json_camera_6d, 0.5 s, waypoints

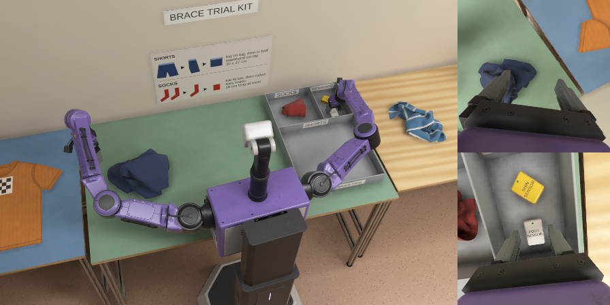R 512 -207 2325, -7 37 93, 97 -18 15, 57. L -557 6 1924, -1 60 80, -80 -49 36, 92. Base. Camera 1770, 1 -60 -80
{"right": {"position": [0.512, -0.207, 2.325], "rotation": [-0.223, -0.911, 0.346, 0.972, -0.182, 0.148], "gripper": 0.057}, "left": {"position": [-0.557, 0.006, 1.924], "rotation": [-0.605, 0.632, -0.484, -0.796, -0.488, 0.357], "gripper": 0.092}, "base": [0.000, 0.000, 0.000]}

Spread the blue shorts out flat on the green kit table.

{"right": {"position": [0.510, -0.236, 2.280], "rotation": [-0.222, -0.912, 0.346, 0.972, -0.182, 0.147], "gripper": 0.064}, "left": {"position": [-0.557, 0.006, 1.924], "rotation": [-0.605, 0.633, -0.483, -0.796, -0.488, 0.357], "gripper": 0.092}, "base": [0.000, 0.000, 0.000]}
